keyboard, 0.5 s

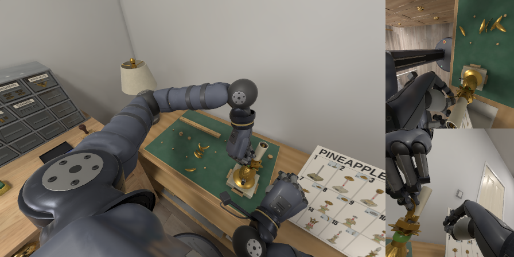R 281 409 193, 58 45 68, 47 -87 18, 0, tips 15 43 124, 24 50 125, 6 51 125, -10 42 61, -22 40 55. L 191 386 252, 72 69 -11, 66 -63 40, 0, tips 14 -39 125, 16 -55 126, 7 -43 71, -10 -40 64, -21 -40 58. Base. Camera 612, 0 71 70, 100 0 0

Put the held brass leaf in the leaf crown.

L> f3
